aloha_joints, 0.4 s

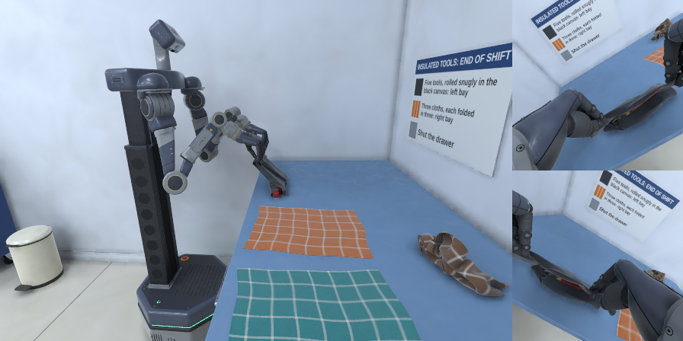R joints 33 18 -58 126 2 -86 31, 448 -78 981, 21 19 -96, 98 4 22, 0, tips 15 40 125, 22 50 126, 4 49 125, -13 47 121, -28 49 110. L joints 29 13 -47 127 2 -85 23, 450 97 979, 21 -19 -96, -98 3 -22, 0, tips 14 -45 124, 24 -46 124, 2 -49 126, -13 -47 122, -27 -49 109. Torso joints 601. Base. Camera 587 -1226 1282, -12 95 -30, 99 12 -4
[0.501, 0.222, -0.817, 2.214, 0.041, -1.489, 0.403, 0.00, 0.014, -0.045, 0.124, 0.024, -0.046, 0.124, 0.002, -0.049, 0.126, -0.013, -0.047, 0.122, -0.027, -0.049, 0.109, 0.582, 0.306, -1.016, 2.201, 0.027, -1.503, 0.543, 0.00, 0.015, 0.040, 0.125, 0.022, 0.050, 0.126, 0.004, 0.049, 0.125, -0.013, 0.047, 0.121, -0.028, 0.049, 0.110, 0.601, 0.000, 0.000, 0.000]

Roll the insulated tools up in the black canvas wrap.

[0.562, -0.184, -0.795, 2.272, -0.093, -1.179, 0.146, 0.00, 0.017, -0.065, 0.116, 0.020, -0.037, 0.120, 0.004, -0.041, 0.122, -0.013, -0.047, 0.122, -0.027, -0.049, 0.109, 0.718, -0.202, -1.024, 2.257, -0.175, -1.181, 0.179, 0.00, 0.017, 0.064, 0.115, 0.020, 0.038, 0.121, 0.004, 0.043, 0.122, -0.013, 0.047, 0.121, -0.028, 0.049, 0.110, 0.602, 0.000, 0.000, 0.000]
